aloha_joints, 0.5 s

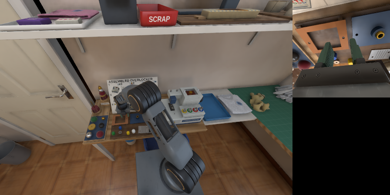R joints -32 43 94 -1 42 33, 479 263 77, 1 0 -100, -1 -100 0, 40. Torso joints 521. Base. Camera 19 155 749, 68 -10 -73, -14 -99 0
[-0.563, 0.754, 1.646, -0.009, 0.737, 0.582, 0.43, 0.521, 0.000, 0.000, 0.000]

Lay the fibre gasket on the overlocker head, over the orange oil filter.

[-0.560, 0.820, 1.663, -0.010, 0.655, 0.590, 0.43, 0.521, 0.000, 0.000, 0.000]
